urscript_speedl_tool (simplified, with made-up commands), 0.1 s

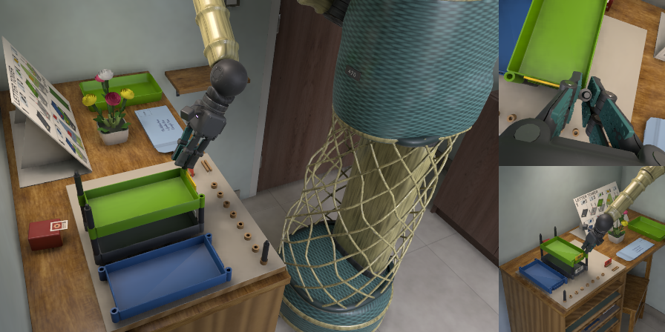R -106 667 858, -42 88 -23, -46 1 89, 13. Base. Camera 838, 5 62 78, 100 -8 0

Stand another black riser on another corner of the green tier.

speedl(in_tool([-0.004, 0.004, 0.010, 0.00, 0.00, 0.00]), a=5)
rq_move(255)
set_base([0.000, 0.000, 0.00])
